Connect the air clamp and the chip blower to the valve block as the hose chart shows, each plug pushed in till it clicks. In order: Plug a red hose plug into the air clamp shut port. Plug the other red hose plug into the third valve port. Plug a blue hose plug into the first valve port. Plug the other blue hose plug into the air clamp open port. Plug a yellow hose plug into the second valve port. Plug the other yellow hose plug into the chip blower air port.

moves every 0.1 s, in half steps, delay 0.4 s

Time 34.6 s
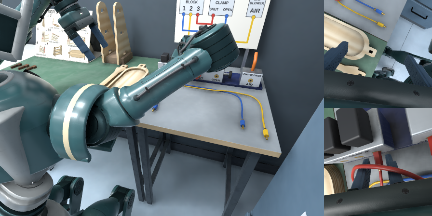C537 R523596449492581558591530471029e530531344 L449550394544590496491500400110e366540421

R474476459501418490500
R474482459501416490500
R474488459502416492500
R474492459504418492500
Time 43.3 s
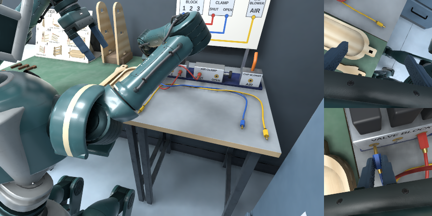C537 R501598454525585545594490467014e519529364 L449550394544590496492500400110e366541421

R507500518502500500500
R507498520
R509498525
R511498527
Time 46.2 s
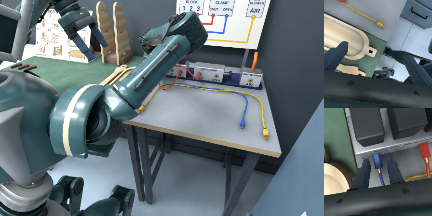C537 R502597458525585545594490467030e517529367 L449550394544590496491500400110e366541420

R543462416498546502500
R548478425498562504500
R550490433498572504500
R552496435498578504500e493486490
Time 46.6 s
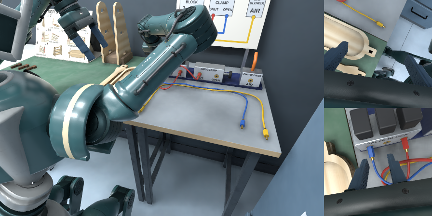C537 R504583448527585545593490464041e521524356 L449550394544590496491500400110e366540421

R551500439500578502500e492490498
R551502441500578502500e494492498
R553502441500580502500e496494498
R555504443500578502500e498498500
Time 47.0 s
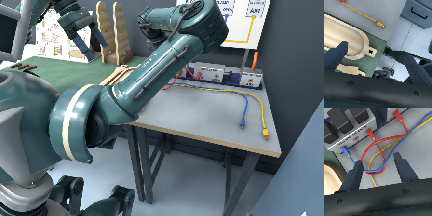C537 R513577431540586532572492431059e523521346 L449550394544590496491500400110e366541421

R555506445500576502500e502502498
R555508445500578502500e506506496
R555508445502576500500e508508496
R557510445502578500500e510512495
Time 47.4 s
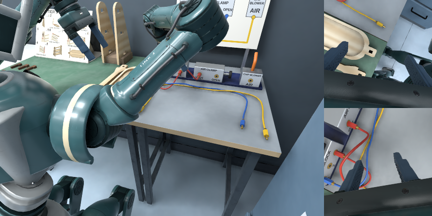C537 R524577419549587507524494403059e522519345 L449550394544590496491500400110e366540421

R555510445502576500500e512514493
R555512447500576500500e514516493
R555514447500576500500e516518493
R555516447500576500500e510512493
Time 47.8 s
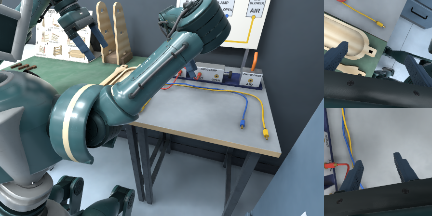C537 R535578407545587481469495405059e523520344 L449550394544590496491500400110e366540421

R555518447502576498500e504504494
R553518449502574498500e500498498
R553520449502576498500e504504498
R555522449500576498500e506508500
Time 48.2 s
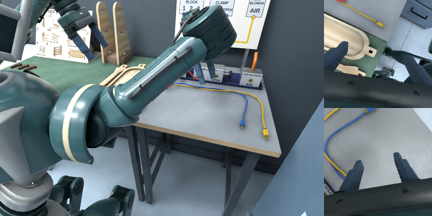C537 R547580396528588462424496435059e526524342 L449550394544590496491500400110e366540421

R555528447500572498500e508512502
R555532445500566498500e506510504
R555538443500548498500e508514500
R553538447500528498500
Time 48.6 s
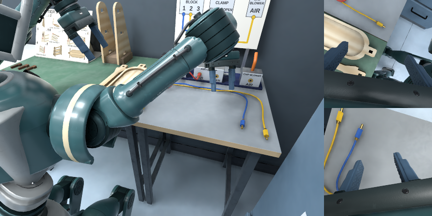C537 R558584384505588453401498485059e527524341 L449550394544590496491500400110e366540421

R538532460500512498500
R524522473
R511510489500500500500
hold
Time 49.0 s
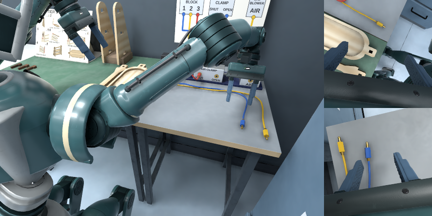C537 R569591373485589456405499531059e529527342 L449550394544590496491500400110e366540421

hold
hold
R494510498500502498467
R488522495500504498500e496492498
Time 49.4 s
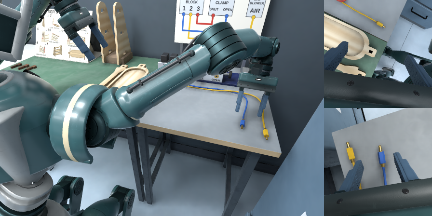C537 R575596366483589457407500537059e531530339 L449550394544590496491500400110e366540421

R488532495500504500500e496494506
R492534498500504500500e500500508
R496534498500504500500
R498528498
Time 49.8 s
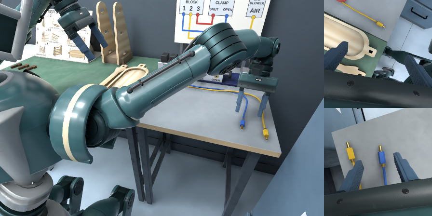C537 R574596366483589457407500537056e531530339 L449550394544590496491500400110e366540421

R500520500
R500512500
hold
hold
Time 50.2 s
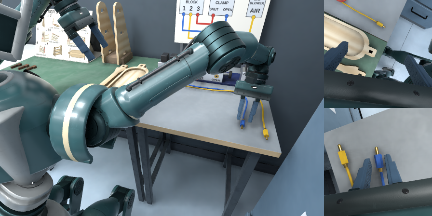C537 R573603366482589458408500540026e531530340 L449550394544590496491500400110e366540421

R500500500500500500474
hold
hold
hold
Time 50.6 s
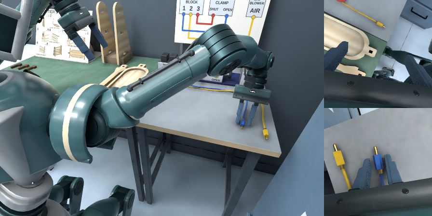C537 R573606365482589458408500540026e532531340 L449550394544590496491500400110e366540421

hold
hold
R500486502
R500470504500498500500
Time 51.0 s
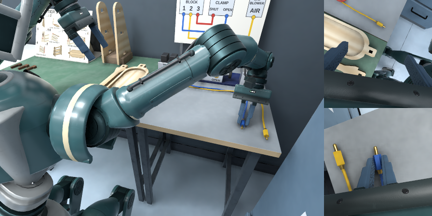C537 R573606365482589458408500540015e532531340 L449550394544590496491500400110e366540421

R497448516500486500500
R494438528500472500500
R492446538498454498500
R490464538498438498500
R492478538498430500500
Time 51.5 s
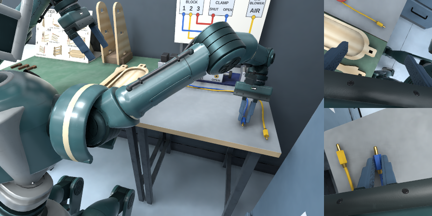C537 R573602366482589457408500539014e531530340 L449550394544590496491500400110e366540421

R492484538500428500500e484478495
R492488540500428498500e497488480
R492490540500428498500e499490476
R492492542500428500500e504498472
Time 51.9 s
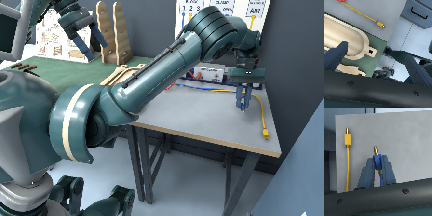C537 R571592373499588453400501504014e526524343 L449550394544590496491500400110e366540421

R490494541500428500500e508504468
R492496540502428498500e508502468
R492496540502428498500e504496470
R492496542502430498500e504498472
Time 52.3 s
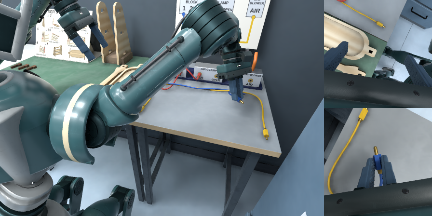C537 R570590382523588458412501453014e524521341 L449550394544590496491500400110e366540421

R490498541500430498500e508504470
R490500541500428498500
R492500542502428498500
R492502540502430498500
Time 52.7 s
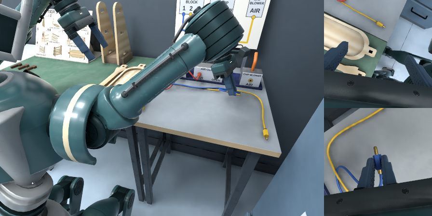C537 R568589390541588476447501415014e526521335 L449550394544590496491500400110e366540421

R492502540502430498500
R492502542502428500500
R492504542502428500500
R492504542502428498500
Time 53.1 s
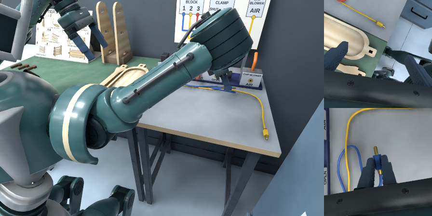C537 R566589399549587500496502400014e528522328 L449550394544590496491500400110e366540421

R492506542502428498500
R494506542502428498500
R494508542502428498500
R493514546502430498500
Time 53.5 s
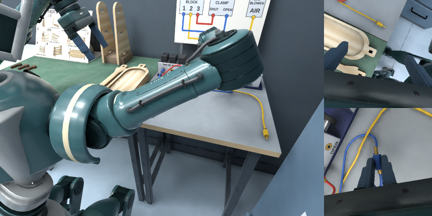C537 R564590408542587524546502411014e532529321 L449550394544590496491500400110e366540421

R495520550502438500500
R499526552502458500500
R503528550502478500500
R504520538
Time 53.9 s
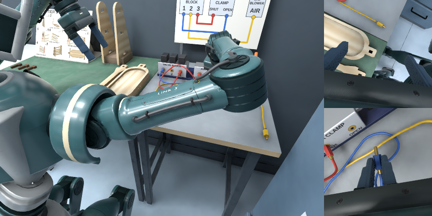C537 R562592417525587543584503446014e536538319 L449550394544590496491500400110e366540421

R505512524
R503504512
hold
hold
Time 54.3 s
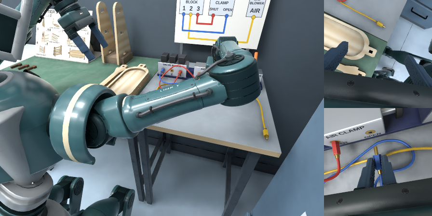C537 R563597427513587548595503469014e538541327 L449550394544590496492500400110e366540421

hold
R500502506498498500500
R501502514494498500500
R501502518494498502500
R501502518
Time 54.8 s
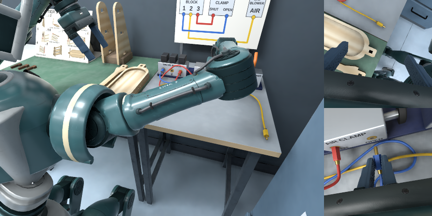C537 R563598429513586549595503469014e537540330 L449550394544590496491500400110e366540421

R503502514
R503500514
R503498514
R505500514
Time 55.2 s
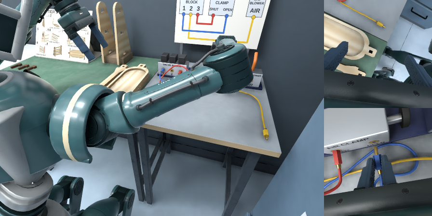C537 R563598432511588546595503470014e536539335 L449550394544590496492500400110e366540421

R505500516
R503498518
R503498522
R501498522
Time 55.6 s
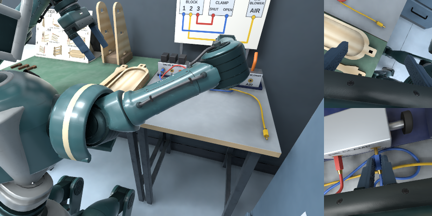C537 R564598435511588546595503470014e535539338 L449550394544590496491500400110e366540421

R501498526
R500498528
R499498526
R497498520
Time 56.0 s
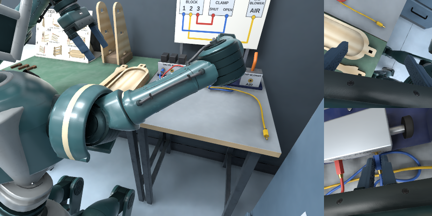C537 R565598436511589544595503470014e534538342 L449550394544590496491500400110e366540421

R499498514
R500500508
R500500500
R500500492
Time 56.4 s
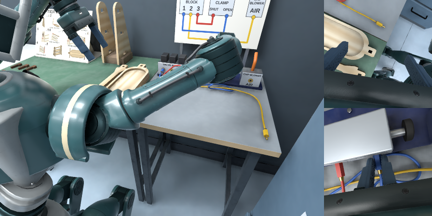C537 R565598437512589543595502469014e534538344 L449550393544590496491500400110e366540421

R500500492
hold
R498500494
hold
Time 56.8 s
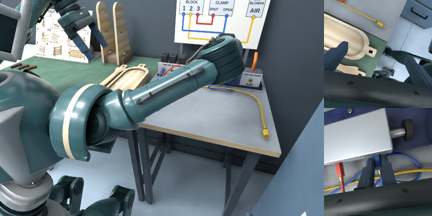C537 R565598437512589545595503470014e534538343 L449550394544590496492500400110e366540421

R498500494498500500516
R498500496
R500498500
hold
hold
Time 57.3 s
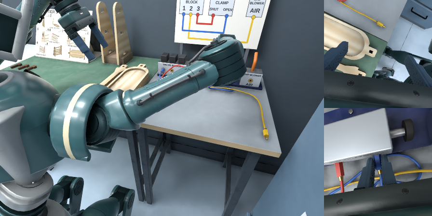C537 R565598437512588546596503471014e535538341 L449550394544590496492500400110e366540421

hold
hold
hold
R496486492
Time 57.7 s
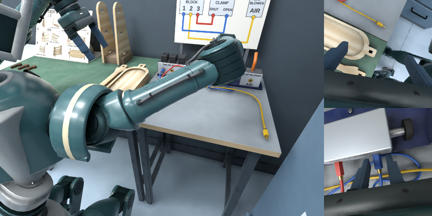C537 R565598437512588546595503470030e535538342 L449550394544590496491500400110e366540421

R489470481
R470452462500498500500
R451444449500494500529e506494430
R437448444500474500500
R433462448500452498500
R434476458500436498500
R438486465500426500500
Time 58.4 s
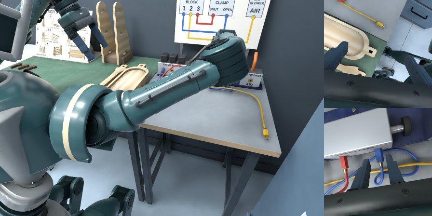C537 R562593433511588546596503471030e535536336 L449550394544590496491500400110e366540421

R440492467500422500500
R442494467502422500500
R440494469502422500500
R440496471500422500500
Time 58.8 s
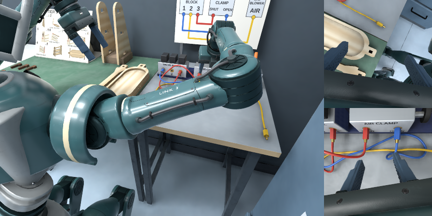C537 R549584423499588548600502499059e537541323 L449550394544590496491500400110e366541420

R439498473500424500500
R440500471502424500500
R440502471502422500500
R440504471502424500500
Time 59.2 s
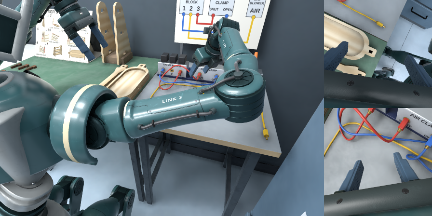C537 R537583416474588541586502552059e539546321 L449550394544590496491500400110e366541420

R439504473500424500500
R440506471500424502500
R439506473500424502500
R441508473502424502500
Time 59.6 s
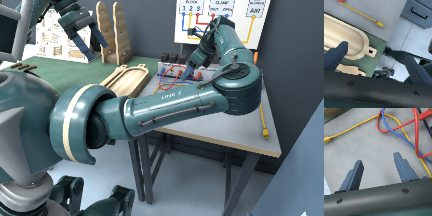C537 R524582411456587521546501589059e538544325 L449550394544590496491500400110e366541420

R441510473502424500500e490486541
R442512471500424500500
R441514473500424502500
R441516473500426502500
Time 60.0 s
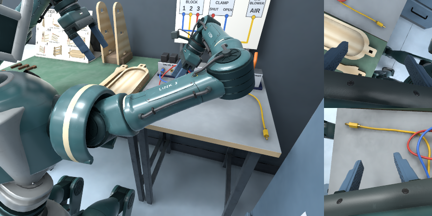C537 R511583405451587495492501600059e536539332 L449550394544590496491500400110e366541420

R440520471500426502500
R440524469500430500500
R440528469500446500500
R440532471500464502500
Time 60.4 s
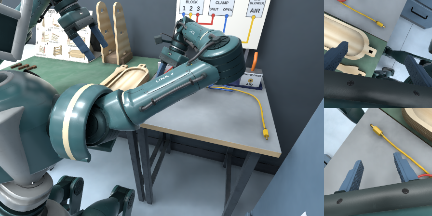C537 R499586399460586470441501581059e533536341 L449550394544590496491500400110e366540421

R455528476498482502500
R471520484
R486510493
hold
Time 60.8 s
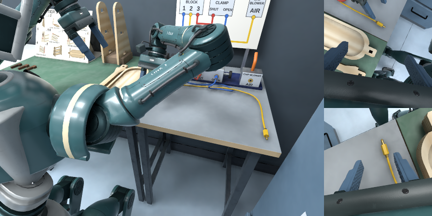C537 R486591393478586454410501544059e529532350 L449550394544590496491500400110e366540421

hold
hold
R504512500502502500467
R506526500
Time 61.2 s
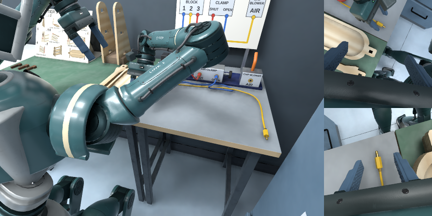C537 R480595389482586452407500536059e528532353 L449550394544590496491500400110e366540421

R508536498500502500500
R506540500500502500500
R502536500
R500530500
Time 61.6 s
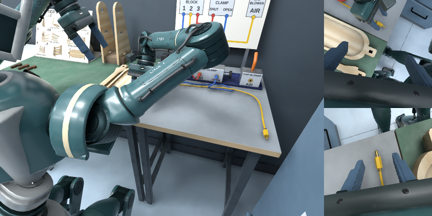C537 R480597389481586453407500537050e528532353 L449550394544590496491500400110e366540421

R500520500
R500512500
R500506502
hold
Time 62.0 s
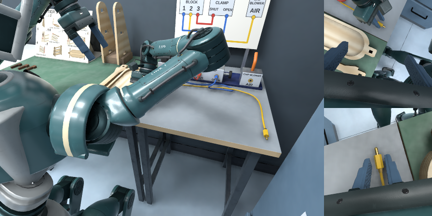C537 R481604389481586453407500538026e529535353 L449550394544590496491500400110e366540421

hold
R502500500500500500474
hold
hold
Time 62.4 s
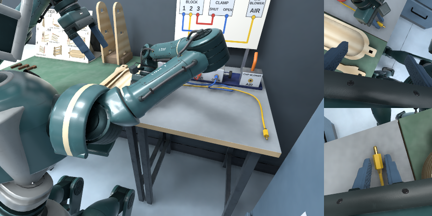C537 R481607389481586453407500538026e529536354 L449550394544590496491500400110e366540421

hold
hold
hold
R500486500
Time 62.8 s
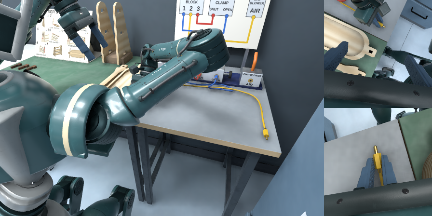C537 R481607389481586453407500538015e529536354 L449550394544590496491500400110e366540421

R500472504500502500500
R501452518500510500500e498492494
R504442530500520500500
R506448540500540500500
R506460544498560500500
R506474544498572502500
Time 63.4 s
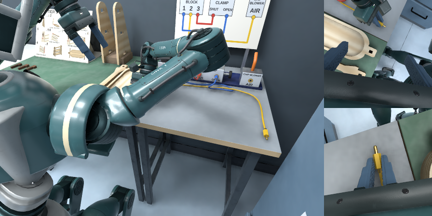C537 R481604389480586453408500538014e529535354 L449550394544590496491500400110e366540421

R506480544500576502500
R505486546500576500500
R507488546500574500500
R507490546500576500500
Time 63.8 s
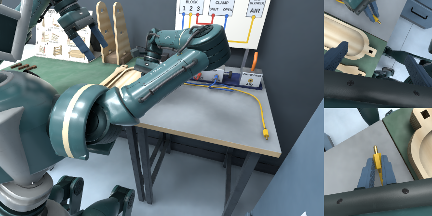C537 R482594397469586459421500561014e529533351 L449550394544590496491500400110e366540421

R507490546500574500500
R507492546500574500500
R507494548500576500500
R509496547500576500500
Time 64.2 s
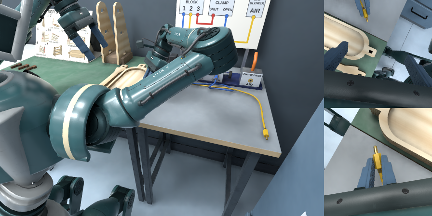C537 R483591406452586481464500593014e531533345 L449550394544590496491500400110e366540421

R509496547500574500500
R509496547500574500500e487472487
R509496547500574502500
R509498547500576502500
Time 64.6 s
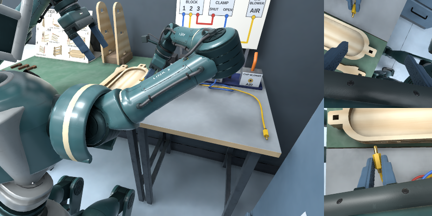C537 R485589416449586509518500598014e532532339 L449550394544590496491500400110e366540421

R510498545498576500500
R512498545498576500500e439434525
R514500545500574500500e440446533
R516502543500574500500e440456539
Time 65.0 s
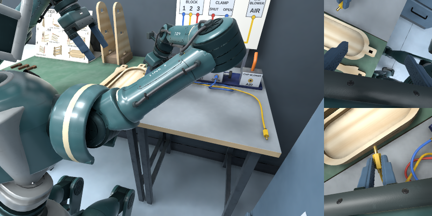C537 R487588426461586534566500575014e529526337 L449550394544590496491500400110e366540421

R516502541498572502500e453474546
R522502545500570502500e479502551
R531502548500568500500e501524554
R552504543500550500500e524542541
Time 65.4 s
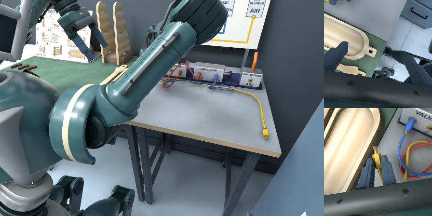C537 R490588436484586549595500531014e517513341 L449550394544590496491500400110e366540421

R568506532500526500500e543552518
R569518512502510502500e556558497
R558530495e557558487
R537536490500502500500e539542488
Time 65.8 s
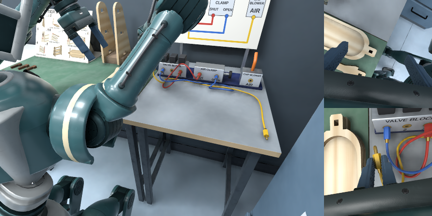C537 R494588445510586550598500481014e512512352 L449550394544590496491500400110e366540421

R519536491
R504528496
R502520498
hold
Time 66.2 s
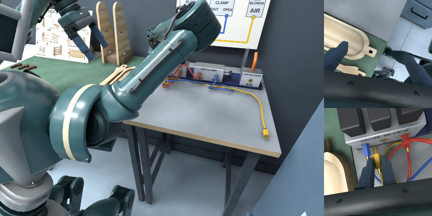C537 R507592448515586549595501469014e522523353 L449550394544590496491500400110e366540421

hold
R500500500
hold
R500502500500500498500
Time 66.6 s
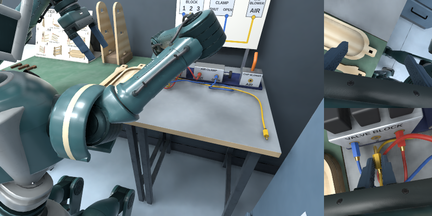C537 R509598447516586549595500469014e524527353 L449550394544590496491500400110e366540421

R502502500497500490500e498500508
R502500498493500480500e493502518
R502502498490500469500e486502529
R502502500488500463500e482504537
R502500500490500467500e484504533
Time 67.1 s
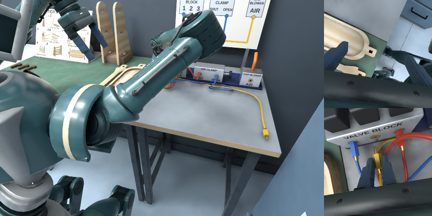C537 R510598447517586549595499469014e524527353 L449550394544590496491500400110e366540421

R500500500493500478500
R500500500497500488500
hold
hold
